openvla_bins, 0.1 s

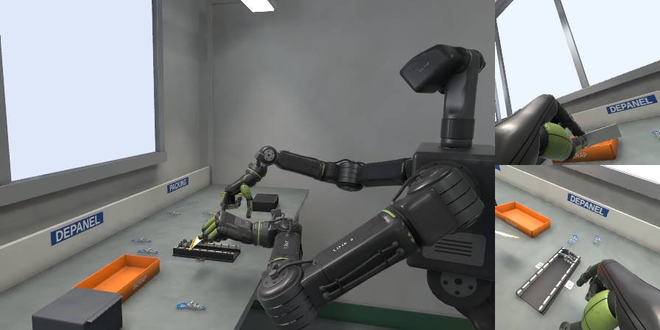R -35 161 1260, 2 97 -25, -99 5 9, 41, tips 15 9 125, 15 85 126, 6 44 75, -10 40 66, -21 39 60. L -115 189 1013, -80 50 33, 59 75 30, 0, tips 16 -40 124, 17 -50 125, 6 -45 62, -10 -43 56, -22 -42 51. Base. Camera 444, 1 -99 -14

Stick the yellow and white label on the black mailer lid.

128 128 128 128 128 128 109 128 128 128 128 128 128 128 128 128 128 128 128 128 128 128 128 128 128 128 128 128 0 128 128 128 128 128 128 128 128 128 128 128 128 128 128 128 133 109 127
